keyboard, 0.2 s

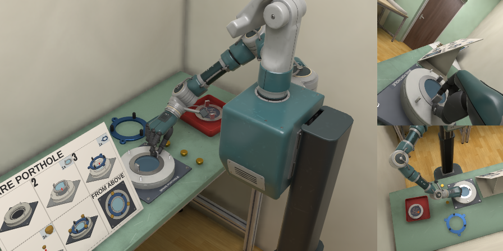R -76 1055 1268, -25 92 -30, -55 -39 -74, 9, tips 16 30 123, 15 64 125, 7 44 65, -10 42 58, -22 41 52. Base. Camera 1112, 2 60 80, 100 -3 0

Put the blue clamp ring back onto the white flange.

> z12 thumb 0 -4 0 middle 0 0 5 ring 0 -1 4 little 1 -1 4
